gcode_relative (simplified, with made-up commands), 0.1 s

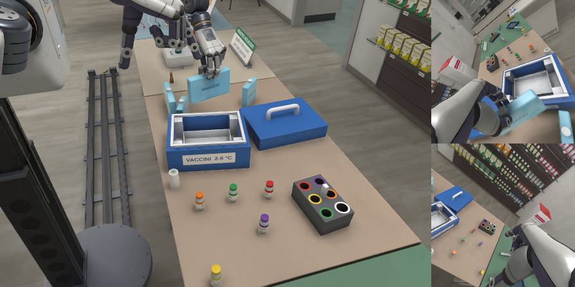R 343 -387 499, 0 0 -100, 100 0 0, 72, tips 15 -12 123, 15 105 124, 6 44 74, -10 40 67, -21 39 60. L 531 68 215, 0 0 -100, -26 97 0, 19, tips 15 -30 124, 24 -64 125, 6 -64 125, -10 -42 56, -22 -42 51. Base. Camera 295 -889 728, 20 75 -64, 96 -27 -1

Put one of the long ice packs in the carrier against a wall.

T1 G91 G1 X0.0 Y0.0 Z0.0 A0.0 B0.0 C0.0 S71.8
T2 G91 G1 X-8.8 Y-21.7 Z0.1 A-0.3 B0.1 C-7.2 S4.3
